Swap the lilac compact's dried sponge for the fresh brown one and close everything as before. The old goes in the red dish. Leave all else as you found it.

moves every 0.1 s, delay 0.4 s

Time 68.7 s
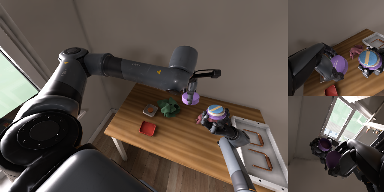C547 R575600316469407518405530496063t516508624i527588625m506588624r486543556e577616230 L545592335519596479449491414064t517493623i527414625m506412625r484419621e431552335

L508545501506530500500e507515503
L506546495506530499500e508513503
L501545489506529499500
L497544485506529499500
L496544483506530499500
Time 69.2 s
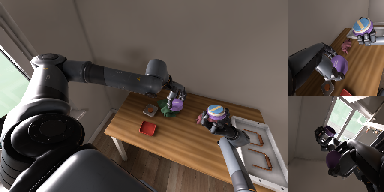C547 R575600317469407518405530496063t516508624i527588625m506588624r486543556e577616230 L538611337509598482412499452064t518493624i527414625m506413625r484419621e421556330

L496545482506530499500t502468495
Rt505538492i499481499m499480496 L496545482506530500500
L495545481506530500500
L495544482506528499500e518514504
L495545484505526499500e519516503
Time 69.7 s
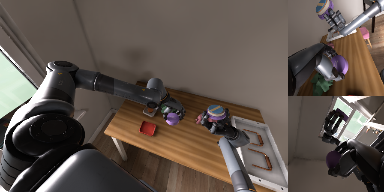C547 R575600317469407518405530496063t516508624i527588625m506588624r486543556e577616230 L537636330503599490400504505064t518493624i527414625m506413625r484419621e426563332

L497545490504520499500e519519501
L498543495503513500500
L499534498502507500500
L499525499501504500500
L500517500
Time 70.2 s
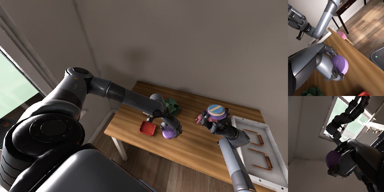C547 R575600317469407518405530496063t518508624i527588625m506588624r486543556e577616230 L535660322501600499414502551064t517493624i527414625m506412625r484419621e435572334

L499512500
L500506500
hold
hold
hold
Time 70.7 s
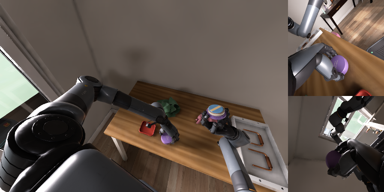C547 R575600317469407518405530496063t518508624i527588625m506588624r486543556e577616230 L535674321501600500418501558064t517493624i527414625m506412625r484419621e440579332

Lt501484500i499510500m500506500
Lt500501500i500501500m500501500
Li500499500m500499500r500499500
Lt500501500i500498500m500498500r500498500
Lt500501500i500498500m500497500r500497500
Rt502538492i499481499m499480496 Lt500502500i500497500m500497500r500496500
Lt500508500i501492500m500492500r499487500
